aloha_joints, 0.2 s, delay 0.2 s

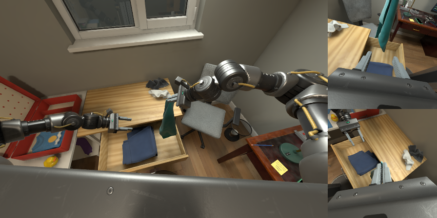R joints 81 31 -83 123 -53 -24 81, 494 -11 571, 33 63 -70, 94 -14 32, 4. L joints 51 64 -94 106 -12 15 46, 436 236 385, 24 -82 -53, -96 -28 0, 59. Torso joints 941. Base. Head 3 54. Camera 123 4 1002, 58 3 -81, 5 -100 0
[0.890, 1.124, -1.638, 1.858, -0.214, 0.261, 0.801, 0.54, 1.408, 0.537, -1.442, 2.146, -0.933, -0.426, 1.421, 0.04, 0.941, 0.000, 0.000, 0.000, 0.052, 0.948]

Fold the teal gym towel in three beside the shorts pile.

[0.860, 1.084, -1.626, 1.801, -0.163, 0.314, 0.793, 0.54, 1.444, 0.541, -1.445, 2.099, -0.964, -0.264, 1.192, 0.05, 0.941, 0.000, 0.000, 0.000, 0.049, 0.950]
